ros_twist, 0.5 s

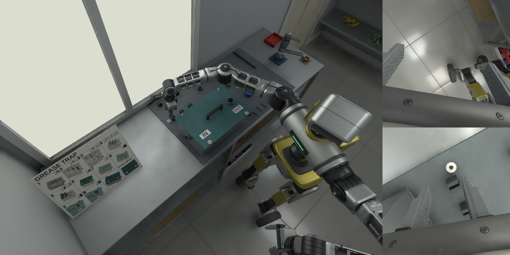R 522 -514 122, 10 1 -100, 9 -100 0, 42. L 382 291 263, 24 -19 -95, -43 -90 7, 110. Base. Camera 687 235 1219, -20 -47 -86, -93 36 1

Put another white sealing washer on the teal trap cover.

right_twist: {linear: {x: 0.005, y: -0.011, z: -0.122}, angular: {x: 0.01, y: 0.00, z: -0.02}}
right_gripper: {position: 0.042}
left_twist: {linear: {x: 0.000, y: 0.000, z: 0.000}, angular: {x: 0.00, y: 0.00, z: 0.00}}
left_gripper: {position: 0.110}
cmd_vel: {linear: {x: 0.000, y: 0.000}, angular: {z: 0.000}}
